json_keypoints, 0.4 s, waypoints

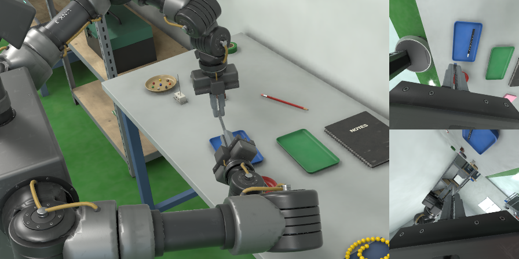R 531 111 166, 26 97 0, -58 16 -80, 5. L 558 213 176, 1 0 -100, 97 -26 0, 6. Camera 97 -921 977, 27 78 -57, 91 -40 -11
{"right": {"points": [499.7, -4.6, 165.8, 538.0, 109.3, 176.1, 523.4, 113.3, 156.1]}, "left": {"points": [557.2, 212.7, 296.0, 570.3, 209.8, 176.0, 545.5, 216.4, 175.9]}}

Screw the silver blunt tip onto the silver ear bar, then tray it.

{"right": {"points": [498.9, -4.8, 166.2, 542.1, 107.9, 166.0, 518.1, 114.3, 165.9]}, "left": {"points": [557.0, 212.4, 296.0, 567.3, 210.3, 176.1, 548.0, 215.4, 176.0]}}
